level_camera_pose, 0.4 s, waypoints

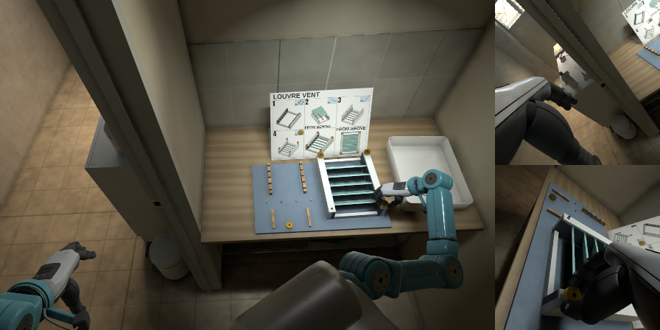R 468 1118 593, 1 100 0, -91 1 41, 19, tips 15 29 124, 21 63 125, 4 63 125. L -333 638 177, 1 100 0, 18 0 -98, 96, tips 15 12 123, 21 -106 124, 4 -106 125. Base. Camera 1216, -3 82 57, 100 4 0
R617779398501600500409501541019t500500500i500500500m500500500 L417659294501600500518500402096t500500500i500500500m500500500 B500500500

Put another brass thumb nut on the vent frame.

R617780399499600500476500597004t502511497i500494498m500495498 L417659294500600500518500402096
